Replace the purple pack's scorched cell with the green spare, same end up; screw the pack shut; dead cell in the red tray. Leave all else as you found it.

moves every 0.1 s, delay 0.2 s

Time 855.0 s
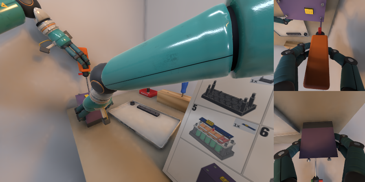C520 R452554332452571551427500432074t500451645i512542646m488542646e538490259 L434507365545581538433503574036t500527645i512473646m488474646e377501289 E533520

hold
Li500526490
hold
L499501499499502501500
L499498499499500501500
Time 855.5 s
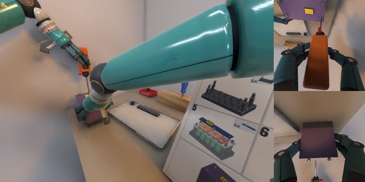C520 R452554332452571551427500432074t500451645i512542646m488542646e538490259 L434507365545581538432503574036t500526645i512473646m488474646e377501289 E533520

L500495499500495500500
L500492499500491500500
L500489499500492500500
L499487498501496500500
L491494492500502500500
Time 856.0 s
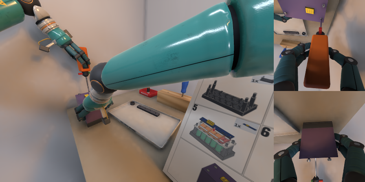C520 R452554332452571551427500432074t500451645i512542646m488542646e538489259 L434506365540582541426503567036t500527645i512474646m488474646e376500289 E533520

L483498487500508500500
L480500484500510500500
L482500484500510500500e496509489
L489500490
L496500497499502500500
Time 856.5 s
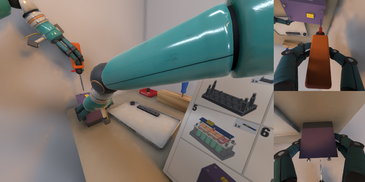C520 R452554332452571551427500432074t500451645i512542646m488542646e538489259 L427503359543581539431503572036t500527645i512475646m488475646e374502284 E533520

hold
hold
L501502499501500501500
L501505498502499502500
L501511498
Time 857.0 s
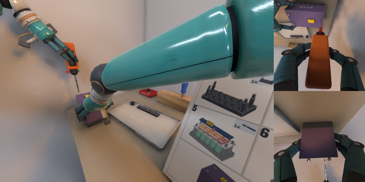C520 R452555332452571551427500432074t500451645i512542646m488542646e537490259 L425503358545582536434503575036t500527645i512475646m488475646e373503284 E533520

L501514499
L500510500
Li500523492
hold
hold
